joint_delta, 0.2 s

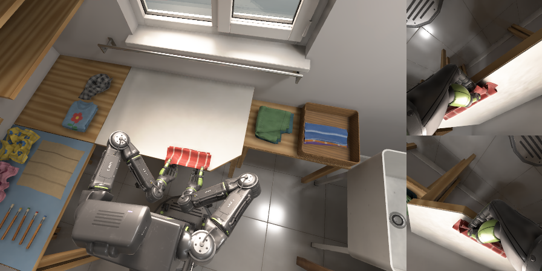R joints 72 28 -119 143 6 -109 -62, 366 -116 822, 100 -1 -3, -3 1 -100, 0, tips 14 37 125, 19 50 126, 4 50 126, -12 47 121, -27 49 109. L joints 83 12 -124 138 21 -108 -47, 366 72 824, 100 0 -4, 4 1 100, 0, tips 14 -38 125, 18 -53 126, 4 -52 126, -13 -47 122, -28 -49 110. Torso joints 326. Base. Camera 144 -255 1887, 36 16 -92, 25 -97 -7

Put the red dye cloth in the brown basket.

R513508514503523514489500t505530487i500482492m500491495r500500500l500500500 L515512511506517516486500t505470487i502519492m500508496r500500500l500500500
